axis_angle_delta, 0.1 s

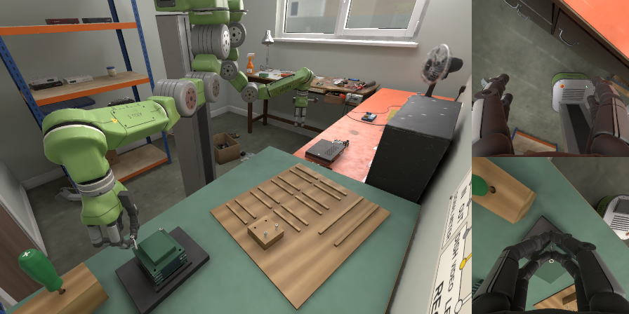R 26 -782 971, -1 0 -100, -18 98 0, 0, tips 19 -7 146, 18 6 146, -18 9 147, -18 -7 147. L 449 251 846, 0 0 -100, 0 -100 0, 126, tips 18 74 147, 18 -74 147, -18 -74 147, -18 74 147. Base. Camera 349 -1036 1378, -19 82 -54, 98 21 -3

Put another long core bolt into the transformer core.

right position: 0.0 0.0 -0.1; thumb: 0.0 0.2 -0.1; index: 0.0 -0.3 -0.2; middle: 0.0 -0.7 -0.3; ring: 0.0 0.6 -0.3
left position: 0.0 0.0 0.0
base: 0.0 0.0 0.0
